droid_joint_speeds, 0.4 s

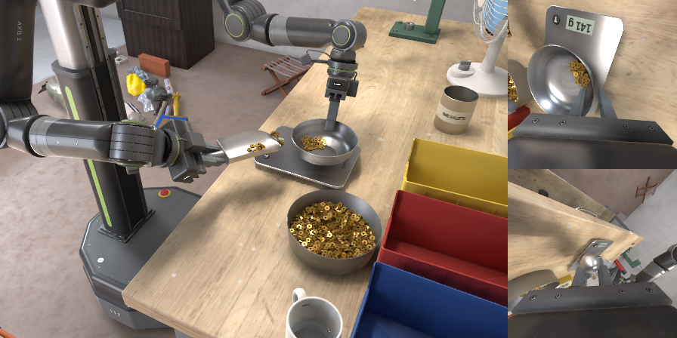R joints -4 25 105 75 -76 -32, 425 -203 104, 27 77 -57, -66 58 47, 17. L joints 34 -4 68 18 -94 23, 585 70 62, 3 -34 -94, -17 93 -34, 24. Torso joints 810. Camera 796 -787 644, -34 69 -64, 90 44 0

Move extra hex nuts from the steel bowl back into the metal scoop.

[0.00, 0.00, 0.00, 0.00, 0.00, 0.00, 1.00, 0.00, 0.00, 0.03, 0.00, -0.02, 0.01, 0.78, 0.000]
